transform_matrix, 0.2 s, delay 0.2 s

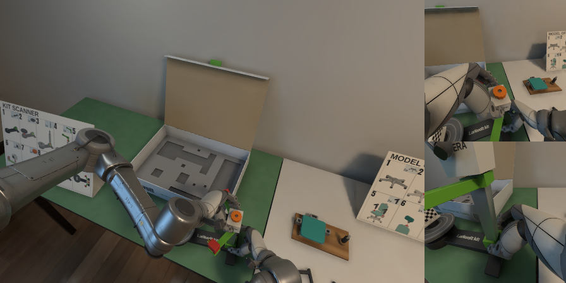R 506 -91 865, -16 65 -74, 97 25 1, 32, tips 15 27 134, 26 75 135, 8 75 135, -11 47 60. L 505 -78 1041, 16 -51 -85, -96 -27 -2, 46, tips 13 -18 134, 26 -80 136, 7 -80 135, -11 -47 60. Base. Camera 204 -161 1678, 62 33 -72, 49 -87 2
right matrix: -0.193 0.969 -0.157 0.506 0.719 0.248 0.649 -0.091 0.668 0.012 -0.744 0.865; gripper: 0.032; thumb: 0.015 0.027 0.134; index: 0.026 0.075 0.135; middle: 0.008 0.075 0.135; ring: -0.011 0.047 0.060
left matrix: 0.223 -0.962 0.160 0.505 -0.818 -0.274 -0.506 -0.078 0.530 -0.018 -0.848 1.041; gripper: 0.046; thumb: 0.013 -0.018 0.134; index: 0.026 -0.080 0.136; middle: 0.007 -0.080 0.135; ring: -0.011 -0.047 0.060
base: 0.000 0.000 0.000

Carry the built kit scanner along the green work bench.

right matrix: -0.196 0.968 -0.155 0.506 0.716 0.250 0.652 -0.090 0.670 0.017 -0.743 0.866; gripper: 0.017; thumb: 0.017 0.066 0.118; index: 0.023 0.054 0.129; middle: 0.006 0.056 0.127; ring: -0.011 0.046 0.060
left matrix: 0.222 -0.962 0.159 0.505 -0.818 -0.272 -0.507 -0.080 0.531 -0.018 -0.847 1.036; gripper: 0.031; thumb: 0.013 -0.050 0.126; index: 0.025 -0.065 0.133; middle: 0.007 -0.066 0.132; ring: -0.011 -0.046 0.061
